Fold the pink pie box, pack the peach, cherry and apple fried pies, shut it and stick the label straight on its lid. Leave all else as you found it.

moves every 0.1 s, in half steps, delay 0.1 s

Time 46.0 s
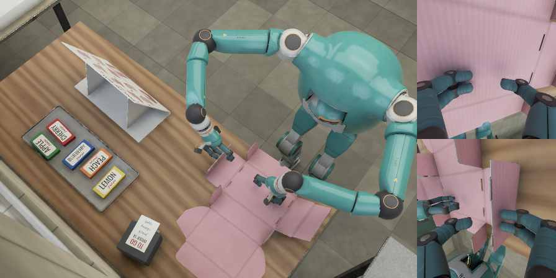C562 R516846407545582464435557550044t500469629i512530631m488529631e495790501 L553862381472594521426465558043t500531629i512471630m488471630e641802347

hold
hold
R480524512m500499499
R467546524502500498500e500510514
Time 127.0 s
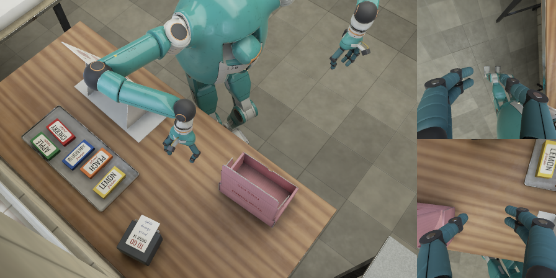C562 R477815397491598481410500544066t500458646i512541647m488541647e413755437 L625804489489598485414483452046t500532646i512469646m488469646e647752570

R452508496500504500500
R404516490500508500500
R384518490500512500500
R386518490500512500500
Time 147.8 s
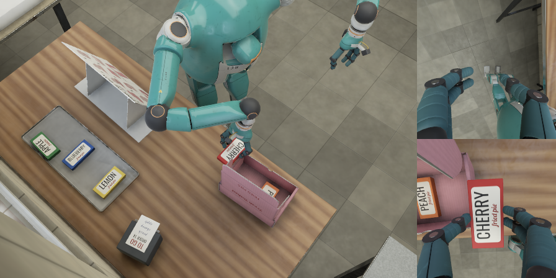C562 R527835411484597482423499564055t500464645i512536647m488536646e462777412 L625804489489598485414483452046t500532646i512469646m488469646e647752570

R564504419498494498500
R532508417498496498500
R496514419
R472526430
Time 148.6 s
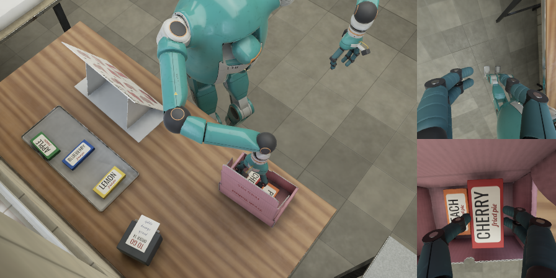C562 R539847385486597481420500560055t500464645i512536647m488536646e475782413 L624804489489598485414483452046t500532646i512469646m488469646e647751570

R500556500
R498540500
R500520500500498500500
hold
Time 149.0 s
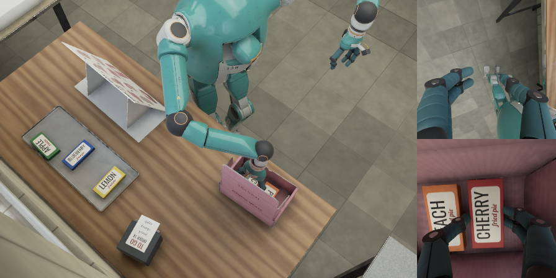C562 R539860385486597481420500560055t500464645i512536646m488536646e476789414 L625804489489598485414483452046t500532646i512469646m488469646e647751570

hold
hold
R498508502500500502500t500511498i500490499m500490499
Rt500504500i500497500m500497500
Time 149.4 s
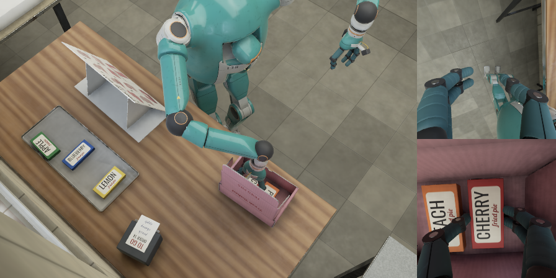C562 R539860385486597481420500560055t500464645i512536646m488536646e476789414 L624804489489598485414483452046t500532646i512469646m488469646e647751570

Rt500499500i500501500m500501500
R500502500t500498500i500502500m500502500
R500480500t500497500i500503500m500503500
R500452500t500496500i500504500m500504500
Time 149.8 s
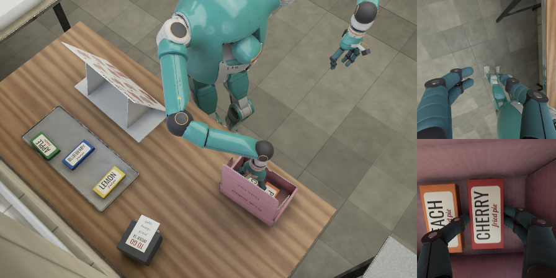C562 R539860385485597481420500560059t500462645i512538647m488538646e476789414 L625804489489598485414483452046t500532646i512469646m488469646e647752570

R500418500i500503500
R501404504t500497500m500502500
R513414522
R523436545
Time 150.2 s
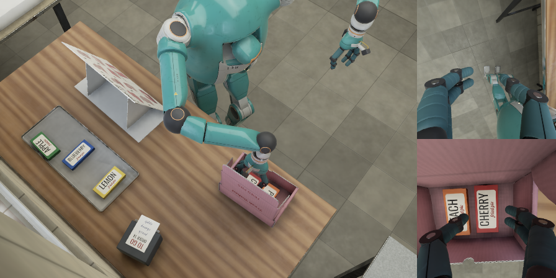C562 R539843385485597480420500559065t500458645i512541647m488541646e474781412 L624804489489598485414483452046t500532646i512469646m488469646e647751570

R517462571502502500500
R497480586
R455494589502506500500
R417496582502508500500
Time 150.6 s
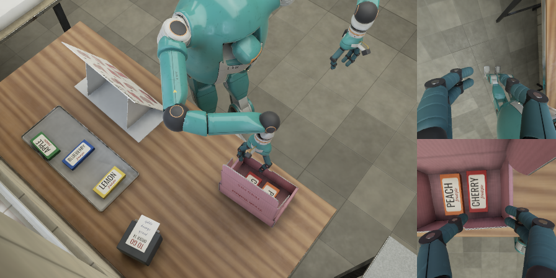C562 R537835404485597481421500561066t500458645i512541647m488541646e471777412 L625804489489598485414483452046t500532646i512469646m488469646e647751570

R395496567500510500500
R387496550502512500500
R381494519502514500500
R376492493502516500500
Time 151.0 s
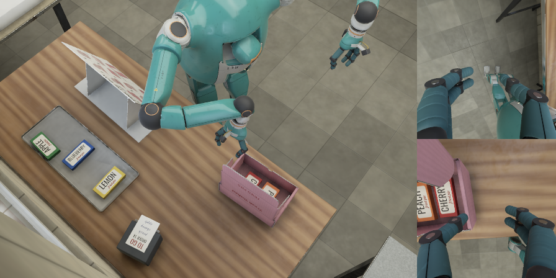C562 R517834414484597482425501566066t500458645i512541647m488541646e455776413 L625804489489598485414483452046t500532646i512469646m488469646e647751570

R370492478502518500500e377456547
R369492471502518500500
R371490470502518500500
R371490470502520500500
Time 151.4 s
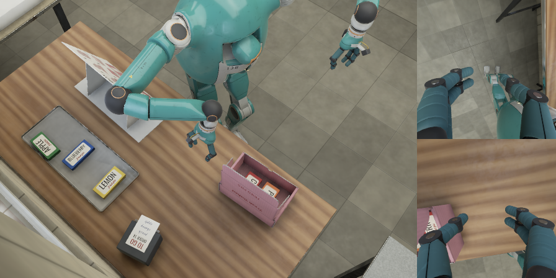C562 R489833409483597485434500575066t500458645i512541647m488541646e428767422 L624804489489598485414483452046t500532646i512469646m488469646e647752570

R371490470500518500500
R369492470500518500500
R369490471500518502500
R371490472500518502500
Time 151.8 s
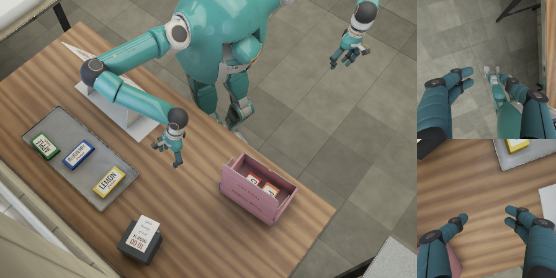C562 R461831402481597488446500584066t500458645i512541647m488541646e409755440 L624804489489598485414483452046t500532646i512469646m488469646e647751570

R372492476500520502500
R371492484500524502500
R374494494500528502500
R374494504500532504500e488474549
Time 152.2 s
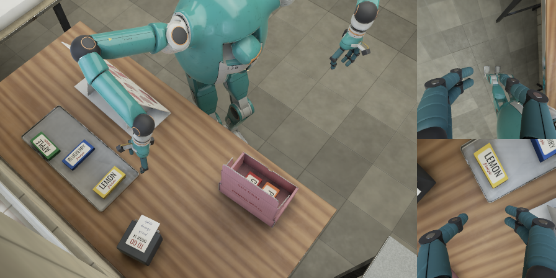C562 R433829397478597491460499592066t500458645i512541647m488541646e403745454 L625804489489598485414483452046t500532646i512469646m488469646e647752570

R377496517499538506500e488478545
R378496527499542508500
R377498535499544510500
R380500537501544510500
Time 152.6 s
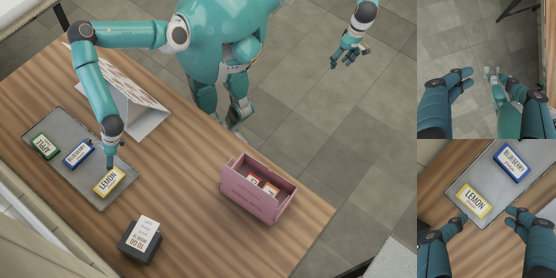C562 R406828401473596498488499599066t500458645i512541647m488541646e401739464 L625804489489598485414483452046t500532646i512469646m488469646e647751570

R380500539499544508500
R382500540499544508500
R384502540499542508500e497500510
R388504540499540506500
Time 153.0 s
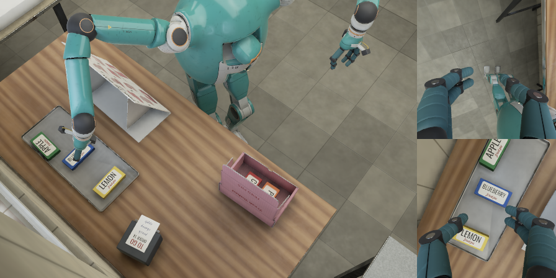C562 R380829409468595508522499598066t500458645i512541647m488541646e401736469 L625804489489598485414483452046t500532646i512469646m488469646e647751570

R390506541500538504500
R392506543500534502500
R394506543500534502500
R394506543500534502500
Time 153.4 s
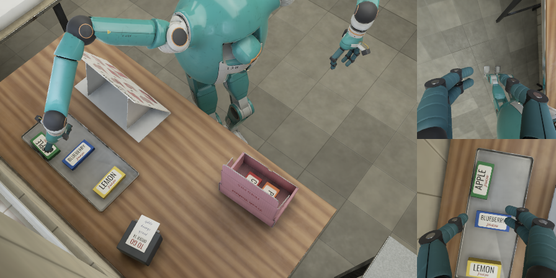C562 R356830418470594516548500588066t500458645i512541647m488541646e400738468 L625804489489598485414483452046t500532646i512469646m488469646e647751570

R396510543500532500500
R402508540500530500500
R441502523500518502500
R479498505
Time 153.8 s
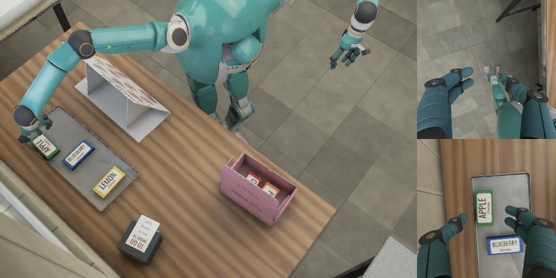C562 R335832426475594523567499574066t500458645i512541647m488541646e399746461 L624804489489598485414483452046t500532646i512469646m488469646e647751570

hold
hold
R498532500
R494562499
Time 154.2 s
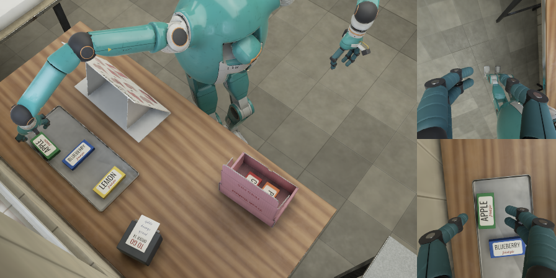C562 R334832427475594523568500573066t500458645i512541647m488541646e399747459 L625804489489598485414483452046t500532646i512469646m488469646e647751570

R494574497
R494570499
R496564501
R498558502
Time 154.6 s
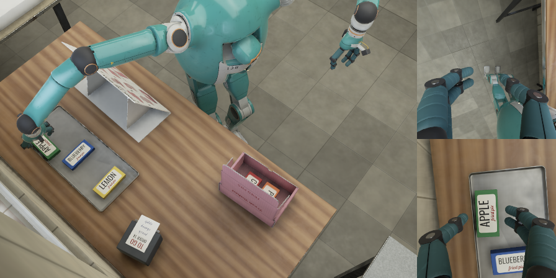C562 R333848427475594524568500573066t500458645i512541647m488541646e400755452 L625804489489598485414483452046t500532646i512469646m488469646e647751570

R500554500
R498546498
R500532498
R500518500
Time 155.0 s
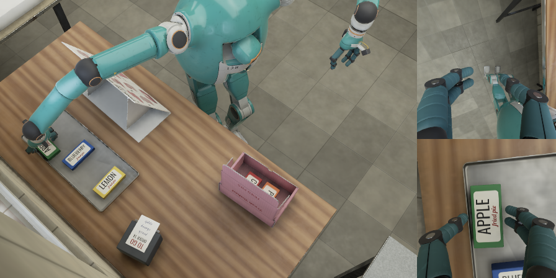C562 R332859427475594524568500573066t500458645i512541647m488541646e401764447 L625804489489598485414483452046t500532646i512469646m488469646e647751570

R503508504
R507504507
R509504509
R509506509
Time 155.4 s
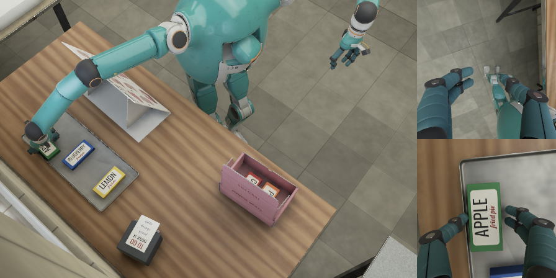C562 R333861428475594523568500573066t500458645i512541647m488541646e401765447 L625804489489598485414483452046t500532646i512469646m488469646e647751570

Rt500501500
R504502502t500503500
Rt500504500
Rt500505500
hold
R505502505497500496500t500506500
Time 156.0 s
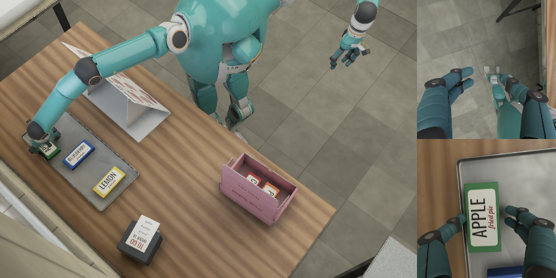C562 R334861429474594523568501573069t500455646i512541647m488541646e401763448 L625804489489598485414483452046t500532646i512469646m488469646e647751570

R507500509493500491500
R507502511491500489500t500507500
R505504509491498489500
R503506504
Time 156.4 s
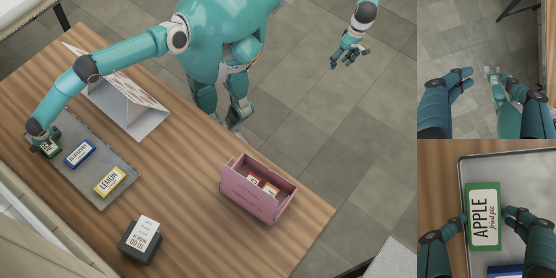C562 R335861430479596519568501573067t500457646i512541647m488541646e400762449 L625804489489598485414483452046t500532646i512469646m488469646e647751570

R504508500t500506499
hold
Rt500506499
Rt500506500
hold
Rt500503500i500496500m500496500
Rt500501500i500495500m500495500
Rm500495500
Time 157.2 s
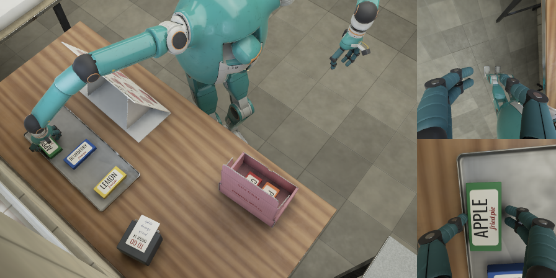C562 R335861430481597516568501574066t500457645i512541647m488540646e400762450 L625804489489598485414483452046t500532646i512469646m488469646e647751570

R504506500t500501500i500495500m500495500
Rt500504500i500498500m500498500
Rt500511499i500494499m500494499
Rt500518498i500490498m500491498
Rt500519498i500490498m500490498
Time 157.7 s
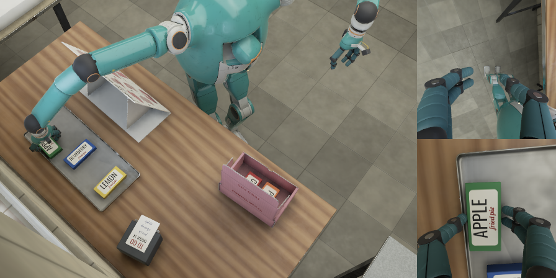C562 R335861430481597516568501574060t500457645i512534646m488534646e400762450 L625804489489598485414483452046t500532646i512469646m488469646e647751570

Rt500520497i500489498m500489498
Ri500489498
hold
Ri500489498
R506500503
R506468503
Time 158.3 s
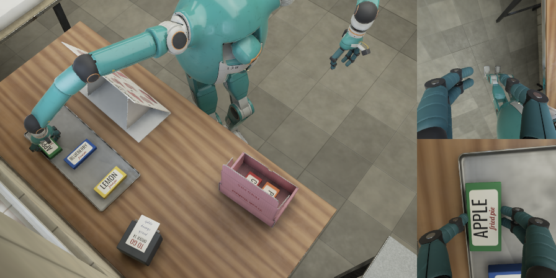C562 R335861430481597516568501574055t500460645i512532646m488532646e400762450 L625804489489598485414483452046t500532646i512469646m488469646e647751570

R504430500
R504408499
R513412496500498498500
R528426487500492498500
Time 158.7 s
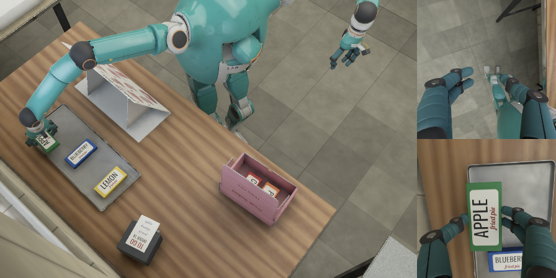C562 R336847430481597516567500574055t500461645i512533646m488532646e399752455 L625804489489598485414483452046t500532646i512469646m488469646e647751570

R547442478500484500500
R573458465500476500500
R596470454500470500500
R609480447500466498500
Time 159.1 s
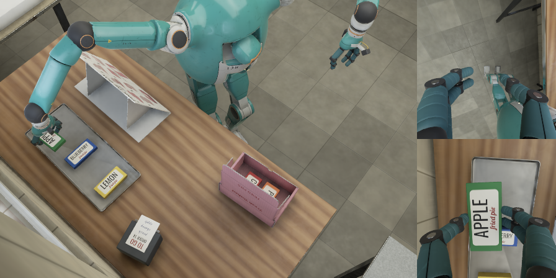C562 R349835424479597513556500583055t500461645i512533646m488532646e401739464 L624804489489598485414483452046t500532646i512469646m488469646e647751570

R614484446502462498500
R615488448502462498500
R615490450500460498500
R617492452500458498500
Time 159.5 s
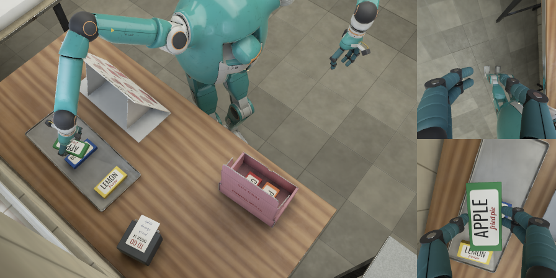C562 R374832413476597508530500595055t500461645i512533646m488532646e404732467 L625804489489598485414483452046t500532646i512469646m488469646e647751570

R621496455500456498500
R622500457500456498500
R620500459500456496500
R622502461500454496500
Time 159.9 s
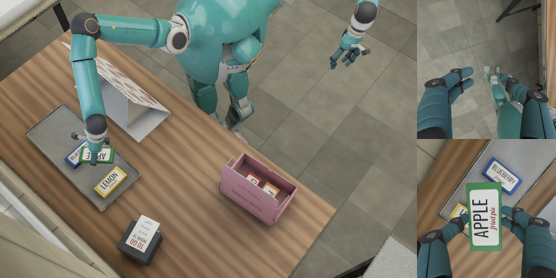C562 R400831404476597500497499600055t500461645i512533646m488533646e405731465 L625804489489598485414483452046t500532646i512469646m488469646e647751570

R623502465500456498500
R622502473500460498500
R615502482500466498500
R571502493500480498500
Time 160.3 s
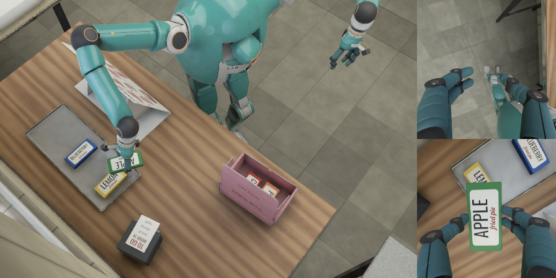C562 R427831397478597492466500594055t500461645i512533646m488533646e405737458 L625804489489598485414483452046t500532646i512469646m488469646e647751570

R524502499
R502500500
hold
R508500501500498500500
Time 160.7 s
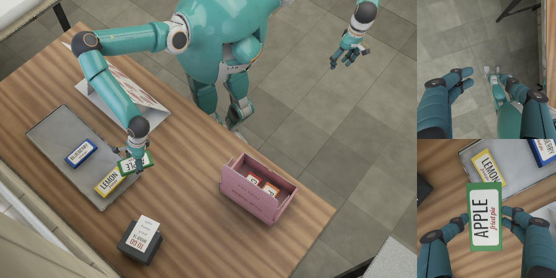C562 R433831397479597491461500592055t500461645i512533646m488533646e404741455 L624804489489598485414483452046t500532646i512469646m488469646e647751570

R554502507500490500500
R603504511500480500500
R629506518500478500500
R632506527500480500500
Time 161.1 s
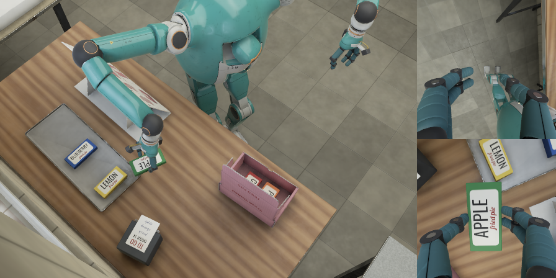C562 R447832399480597489452500587055t500461645i512533646m488533646e405746451 L625804489489598485414483452046t500532646i512469646m488469646e647751570

R629506528500482500500e536586422
R631506530500482500500
R631506530500482500500
R631506530500482500500
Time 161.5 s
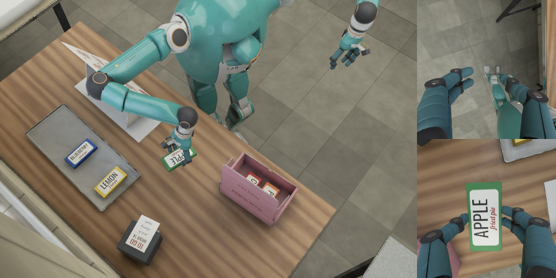C562 R475833406481597486440500580055t500461645i512533646m488533646e412765435 L624804489489598485414483452046t500532646i512469646m488469646e647752570

R629506528500482500500
R629506528500482500500e619536436
R631506529500482500500e626500445
R629504520500482500500e626482457
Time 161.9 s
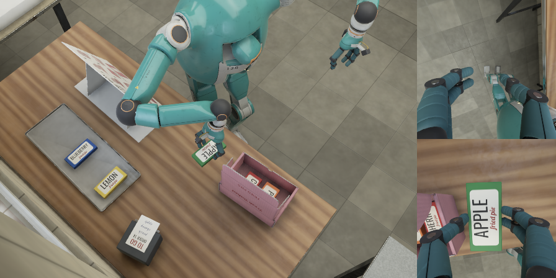C562 R503834412483597483430500571055t500461645i512533646m488533646e435780419 L624804489489598485414483452046t500532646i512469646m488469646e647752570

R619504497500484500500e617492470
R610506471500488500500e605504483
R603506446500492498500
R598502428500492498500
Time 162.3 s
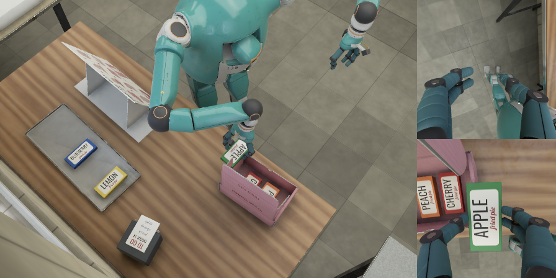C562 R529835410484597482423499563055t500461645i512533646m488533646e462778412 L625804489489598485414483452046t500532646i512469646m488469646e647752570

R585506420500492498500
R569504414
R536506408498498498500
R505510408498498500500
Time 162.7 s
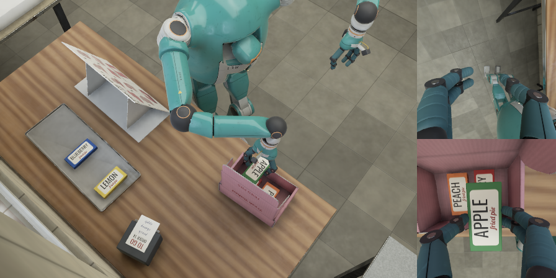C562 R547836393485597482420499560055t500461645i512533646m488533646e480779413 L625804489489598485414483452046t500532646i512469646m488469646e647751570

R491532428
R490554454
R491570479
R495570493
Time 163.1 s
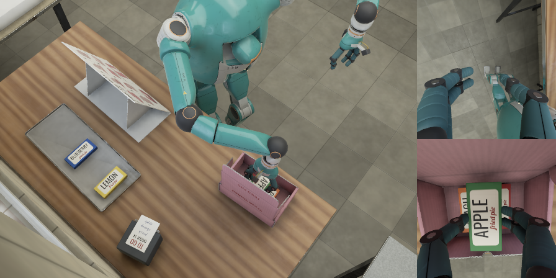C562 R546847379485597481420499560055t500461645i512533646m488533646e484783414 L625804489489598485414483452046t500532646i512469646m488469646e647751570

R496558500
R498540500
R500522502
hold
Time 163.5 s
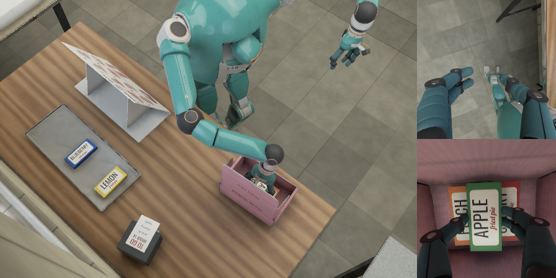C562 R546856379485597481420499560055t500461645i512533646m488533646e485788415 L625804489489598485414483452046t500532646i512469646m488469646e647751570

hold
hold
R500500500500500500500
hold
hold
Ri500487498m500487498
R500500500500500500500
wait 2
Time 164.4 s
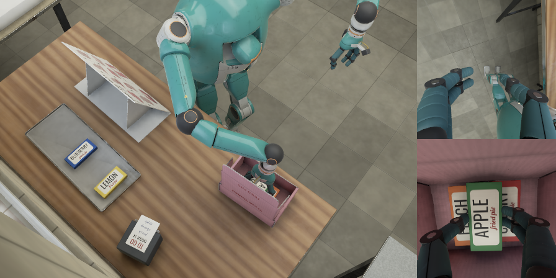C562 R546856379486597480420501560055t500461645i512533646m488533646e484788415 L625804489489598485414483452046t500532646i512469646m488469646e647751570

hold
Rt500516498 Lt500499500m500501500
Rt500508499i500494499m500494499 Lt500491500i500509500m500509500
Rt500499500i500501500m500501500 Lt500498500i500501500m500501500
Rt500498500i500502500m500502500 Lt500494498i500505499m500505499
Rt500497500i500503500m500503500 Lt500495500i500505500m500505500
Rt500497500i500504500m500504500 Lt500496500i500504500m500504500
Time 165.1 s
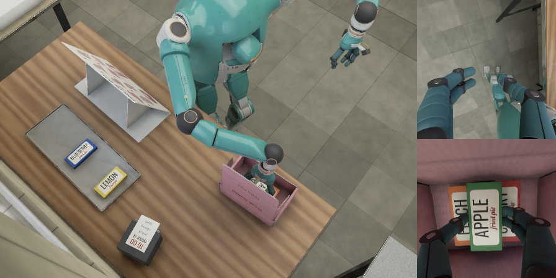C562 R546856379486597480420501560058t500460645i512535647m488535646e484788415 L625804489489598485414483452037t500528645i512473646m488473646e647751570

Rt500497500 Lt500497501i500504501m500504501
Rt500499500i500504500m500505500 Lt500498500i500501500m500501500
Rt500501500i500503500 Lt500493498i500505499m500505499
Lt500498499i500502499m500502499
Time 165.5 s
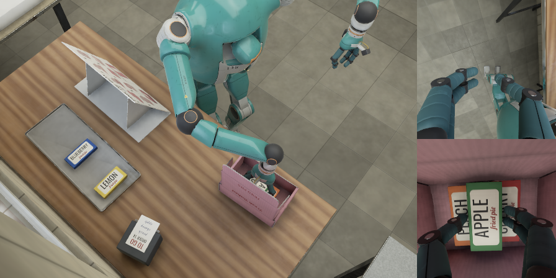C562 R546856379486597480420500560065t500457645i512539647m488538646e484788415 L625804489489598485414483452028t500523645i512477647m488478647e647751570

Lt500495499i500505499m500505499
R500486500 Lt500503502i500499501m500499501
R500466500502500500500 Lt500503501i500499501
R500438500
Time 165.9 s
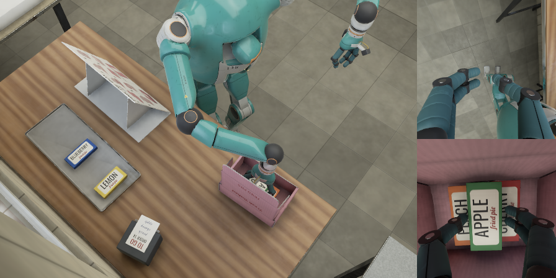C562 R546855379486597480420500560066t500458645i512540647m488541646e484788415 L625804489489598485414483452020t500519644i512481646m488481646e647751570

R502418500
R510416519500496500500 L494494485498498502500
R518430551500490498500 L487486460494496503500
R519442573500484496500 L481480443490494503500
